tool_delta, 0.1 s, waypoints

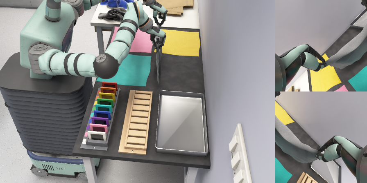R 88 751 1059, 1 100 0, 99 -1 -10, 0, tips 13 34 104, 14 45 104, 5 38 53. L 107 750 1256, 0 100 -1, -99 1 10, 0, tips 12 -32 104, 14 -44 104, 5 -38 52. Base. Camera 973, 0 70 72, 100 0 0

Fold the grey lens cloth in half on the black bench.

R500467492501500500501t501508497i501492497m500500500 L500531492498500500501t502493497i501505498m500501501
